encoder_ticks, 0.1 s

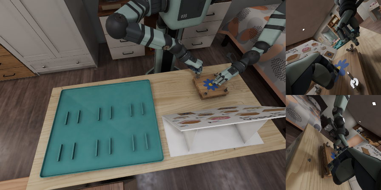R joints 101 48 55 137 11 36 -81, 396 -38 53, 19 22 -96, 62 73 29, 0, tips 17 37 67, 15 39 104, 5 36 62, -8 34 55. L joints 110 24 20 101 -38 -8 -75, 483 24 41, 3 -47 -88, -36 82 -45, 0, tips 18 -37 68, 15 -39 104, 5 -37 63, -9 -34 56. Torso joints 651. Base. Camera 797 -431 619, -51 10 -85, 25 97 -4
3199,2590,2676,3603,2171,2454,1132,0,17,37,67,15,39,104,5,36,62,-8,34,55,3302,2324,2274,3194,1618,1953,1199,0,18,-37,68,15,-39,104,5,-37,63,-9,-34,56,651,0,0,2048

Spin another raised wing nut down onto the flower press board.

3227,2599,2679,3601,2192,2421,1151,0,18,37,68,14,40,105,5,36,62,-8,34,55,3288,2319,2271,3184,1628,1953,1201,0,18,-38,68,18,-24,97,5,-36,63,-9,-34,55,651,0,0,2048
